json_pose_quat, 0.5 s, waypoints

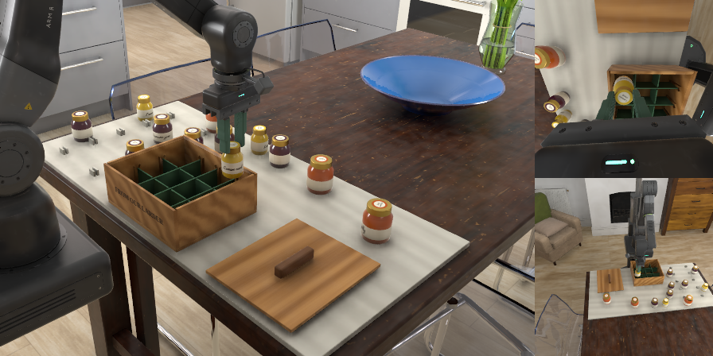R 472 -79 176, 0 0 -100, -99 -12 0, 31. Base. Camera -188 -888 697, 59 63 -50, 74 -67 2
{"arm": {"position": [0.472, -0.079, 0.176], "rotation": [0.002, 0.748, -0.663, 0.001], "gripper": 0.031}, "base": [0.000, 0.000, 0.000]}

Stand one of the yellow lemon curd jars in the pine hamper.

{"arm": {"position": [0.473, -0.079, 0.116], "rotation": [0.001, 0.749, -0.663, 0.001], "gripper": 0.000}}
